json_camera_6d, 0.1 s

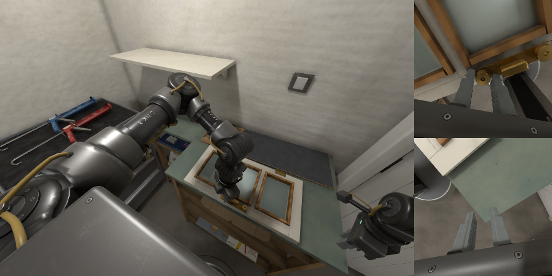R 415 310 417, 0 73 68, 79 -42 45, 22. L 72 243 582, 0 73 68, 40 63 -67, 25. Base. Head 29 43. Camera 623, 0 -73 -68
{"right": {"position": [0.415, 0.310, 0.417], "rotation": [-0.618, -0.536, 0.575, 0.786, -0.423, 0.451], "gripper": 0.022}, "left": {"position": [0.072, 0.243, 0.582], "rotation": [0.917, -0.272, 0.293, 0.400, 0.625, -0.670], "gripper": 0.025}, "base": [0.000, 0.000, 0.000], "head": [0.500, 0.750]}

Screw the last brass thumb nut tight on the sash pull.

{"right": {"position": [0.415, 0.310, 0.417], "rotation": [-0.618, -0.536, 0.575, 0.786, -0.423, 0.451], "gripper": 0.022}, "left": {"position": [0.073, 0.242, 0.582], "rotation": [0.914, -0.276, 0.297, 0.406, 0.624, -0.668], "gripper": 0.025}, "base": [0.000, 0.000, 0.001], "head": [0.500, 0.750]}
